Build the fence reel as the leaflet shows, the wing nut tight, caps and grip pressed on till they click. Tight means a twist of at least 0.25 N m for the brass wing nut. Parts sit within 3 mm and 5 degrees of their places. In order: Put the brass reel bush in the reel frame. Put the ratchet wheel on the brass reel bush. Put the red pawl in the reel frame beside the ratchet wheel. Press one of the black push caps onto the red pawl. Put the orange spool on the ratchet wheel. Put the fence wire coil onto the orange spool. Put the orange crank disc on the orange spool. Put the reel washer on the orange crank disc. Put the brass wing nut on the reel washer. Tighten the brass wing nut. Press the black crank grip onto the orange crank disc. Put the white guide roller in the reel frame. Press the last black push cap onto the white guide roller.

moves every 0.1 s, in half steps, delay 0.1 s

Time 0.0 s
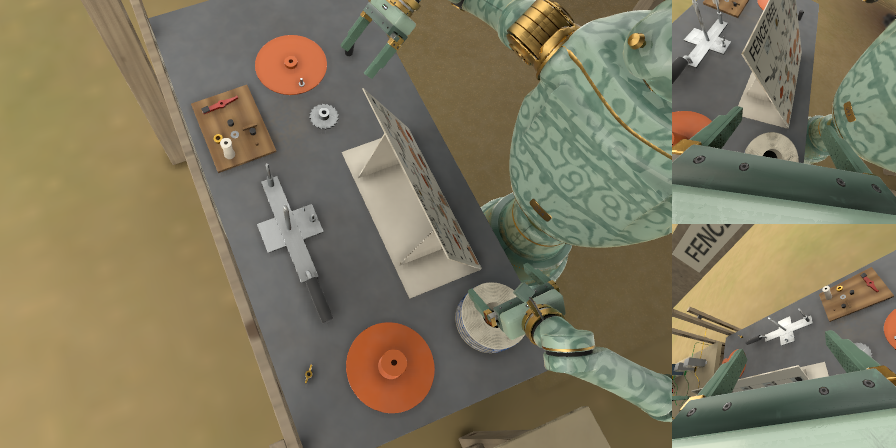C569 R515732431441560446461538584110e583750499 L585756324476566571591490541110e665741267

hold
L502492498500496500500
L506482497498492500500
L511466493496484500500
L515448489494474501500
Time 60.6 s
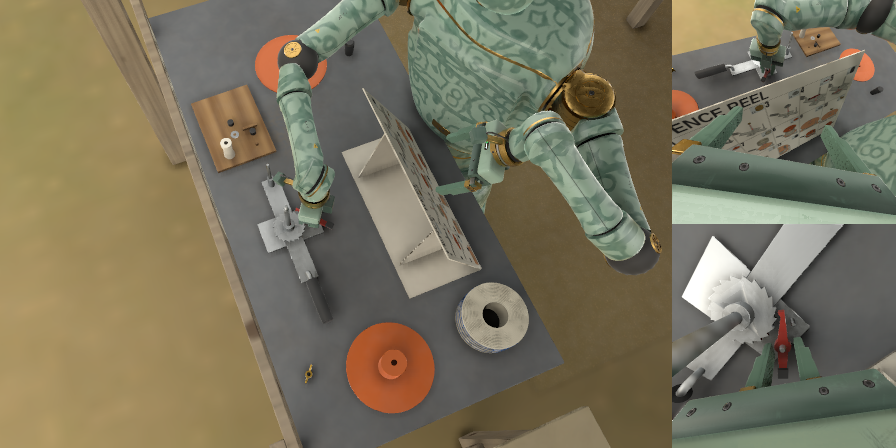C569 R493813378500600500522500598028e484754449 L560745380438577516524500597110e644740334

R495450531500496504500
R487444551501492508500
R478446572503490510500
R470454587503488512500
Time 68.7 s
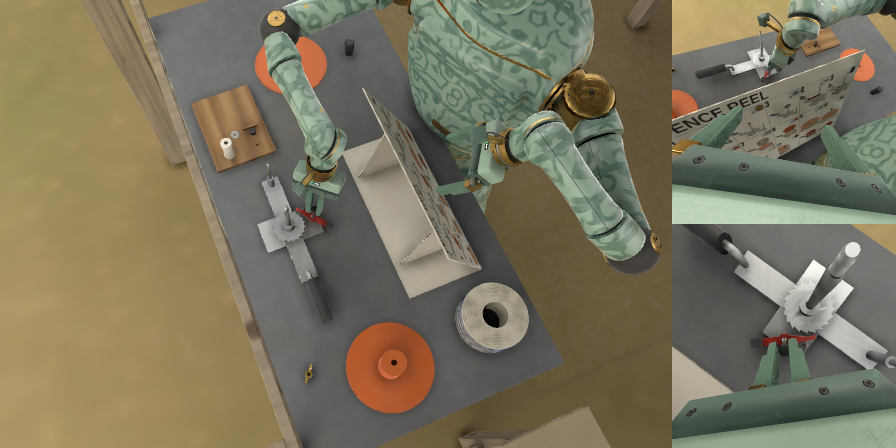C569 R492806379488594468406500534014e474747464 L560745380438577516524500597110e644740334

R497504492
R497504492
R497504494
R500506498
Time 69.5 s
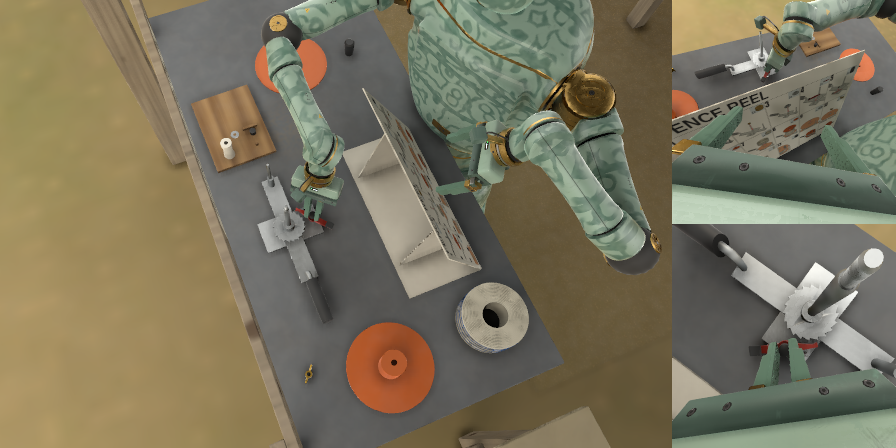C569 R491809377488594468406500534014e474749462 L560745380438577516524500597110e644740334

R500508502
R500508502
R500510502
R500500500500500500500
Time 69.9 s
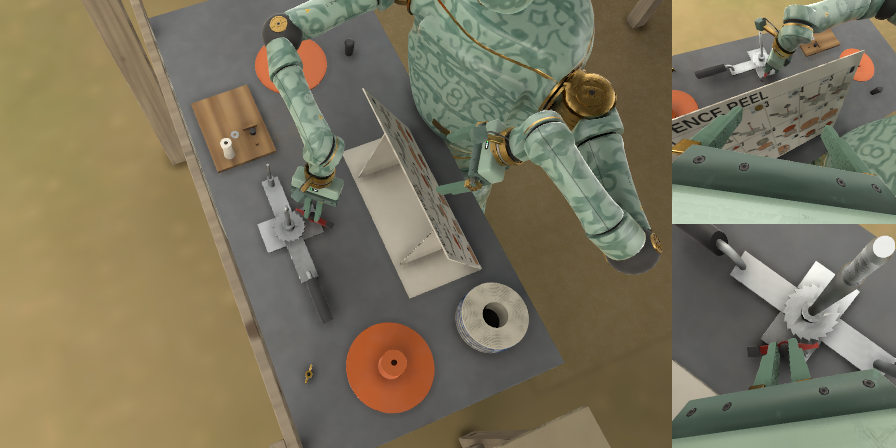C569 R491810377488594467406499534014e475750463 L560744381438577516524500597110e644740334

hold
hold
R500500502
hold
hold
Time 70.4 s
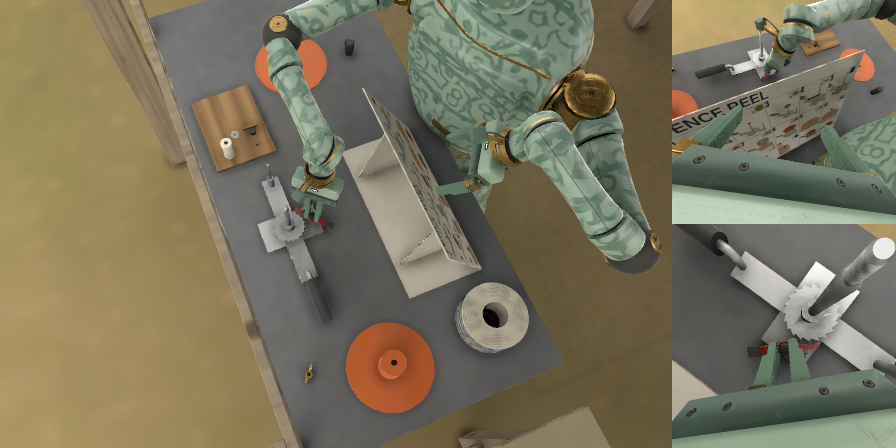C569 R491810377488594467406499534014e474750463 L560745380438577516524500597110e644740334

R500504502502502498500
R500508502
R500512502502500500500
R500516502
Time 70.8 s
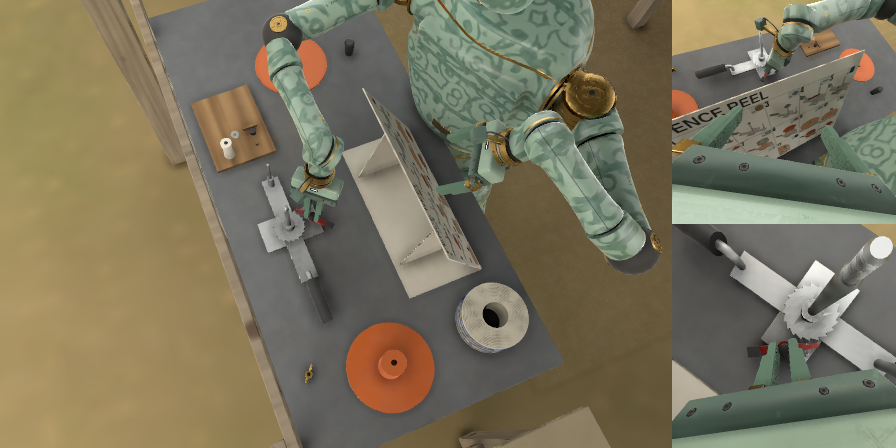C569 R491810377488594467406500534014e475750463 L560744380438577516524500597110e644740334

R500520502
R500522502
R500522502
R500522502
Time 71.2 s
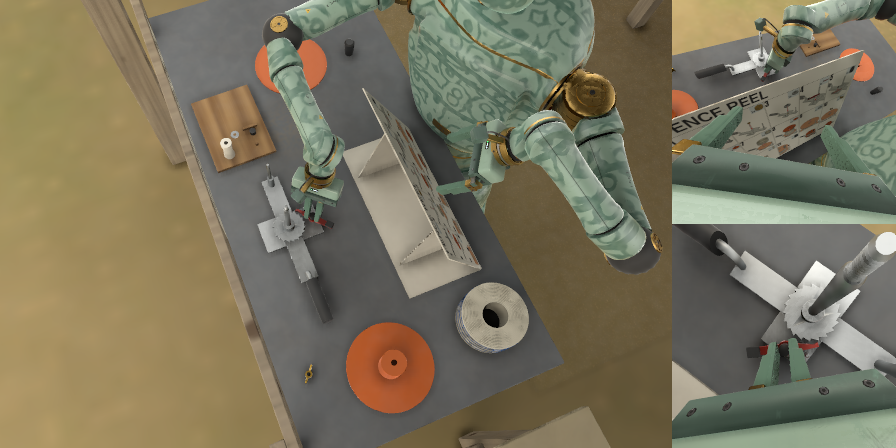C569 R491810377488593467406500534014e475750463 L560744381438577516524500597110e644740334

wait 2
R500514502
R500508502
R500502502
R500496502
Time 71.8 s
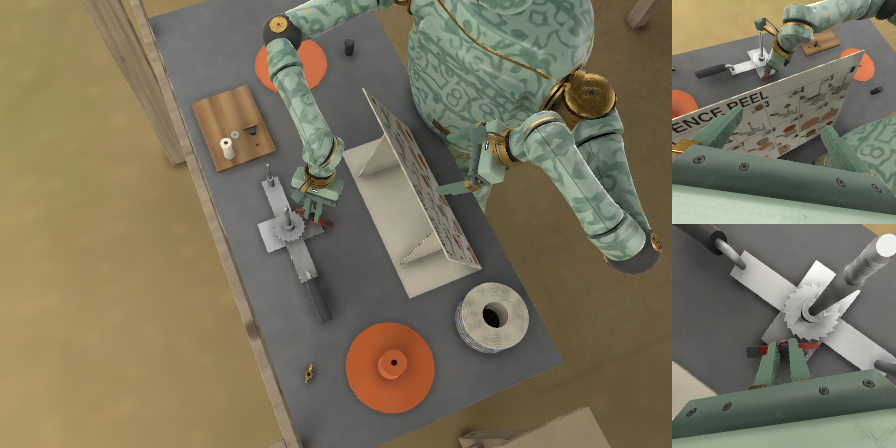C569 R491810377488594467406500534014e475750462 L560745380438577516524500597110e644740334

R500494502
hold
hold
R502498502
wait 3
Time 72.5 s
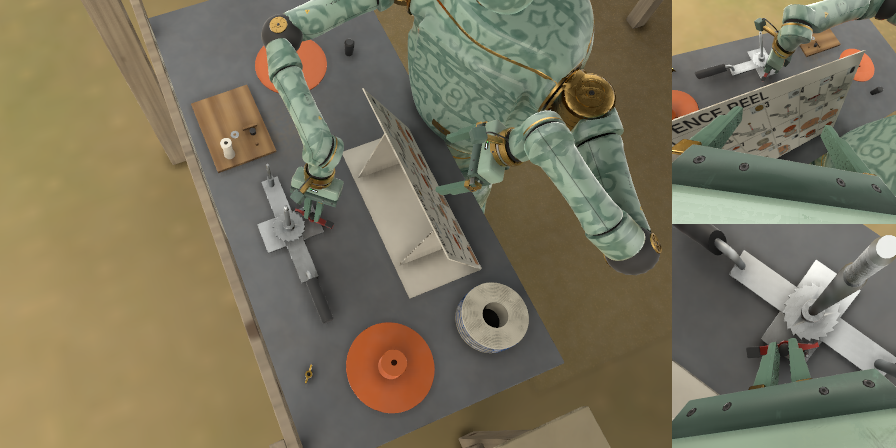C569 R491810377488594468406500534014e475750462 L560745380438577516524500597110e644740334

R500498502500500500500
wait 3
R500498500500500500511
hold
R502500502
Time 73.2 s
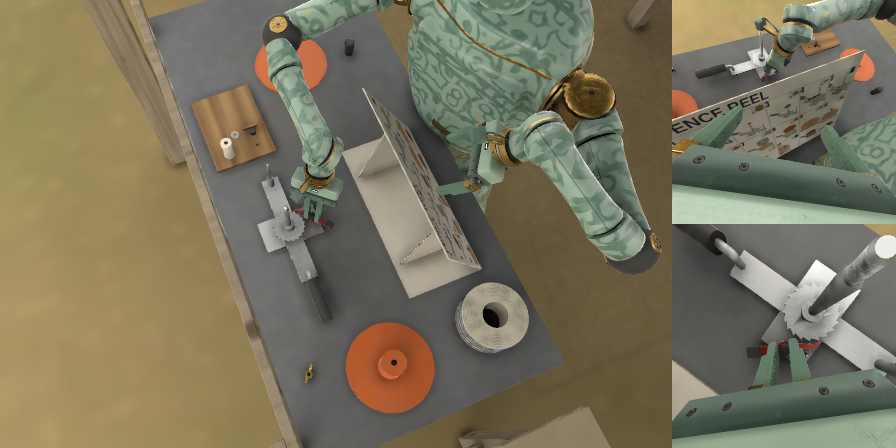C569 R491810377489594468406500534025e475750462 L560744380438577516524500597110e644740334

hold
hold
hold
R500488502 L495494488500496498500
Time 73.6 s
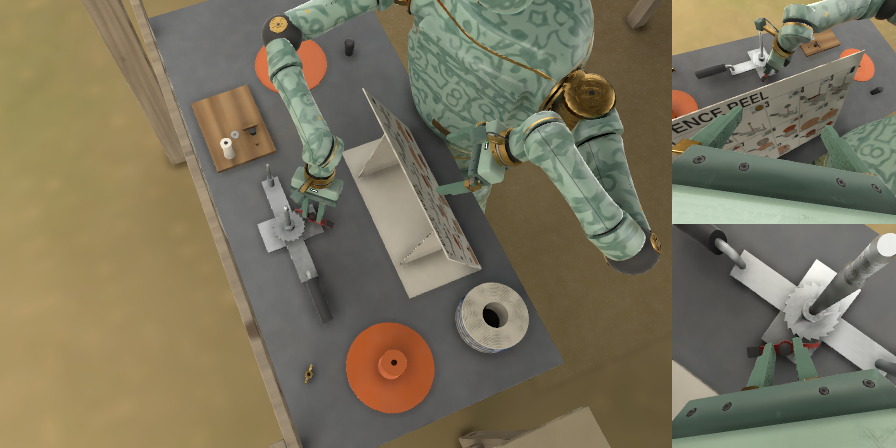C569 R491810377489594468406500534025e475750462 L560745380438577516524500597110e644740334

R498474504 L490488473500490496478
R495458507500500502500 L477484450499482494500
R491446511 L468482431497474492463
R484432518 L460486415497470490500
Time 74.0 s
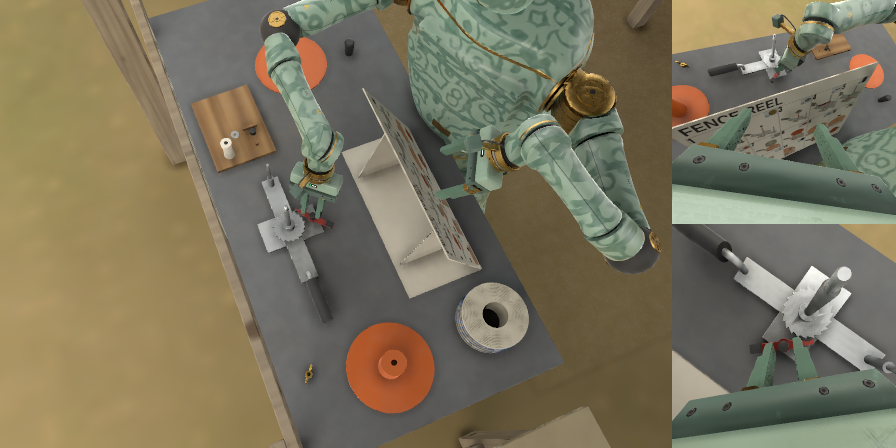C569 R491804378488594468406499534025e474747463 L556742373439579510515499599074e642738334

R474424526 L457492407499468490500
R469418531498498502500 L457504403499468490500
R465418533 L459514403499468490500
R463416535500500500500 L461526405499470490500
